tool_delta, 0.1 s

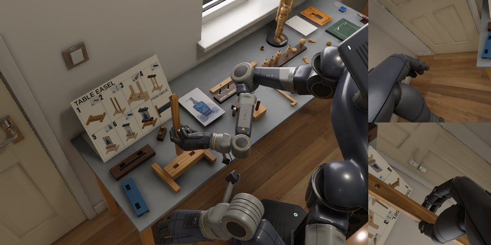R -23 999 719, -59 10 80, -81 -2 -59, 18, tips 15 29 124, 24 62 126, 6 63 124, -10 42 56, -22 41 51. L 5 840 289, 0 100 0, 98 0 -21, 96, tips 15 12 123, 21 -106 124, 4 -106 125, -13 -107 122, -28 -104 102. Base. Camera 1268, 0 80 60, 100 0 0

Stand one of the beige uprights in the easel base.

R533517488491492499485t503527489i497485494m499488495r500500500l501500500 L500500500500500500500 B500500500
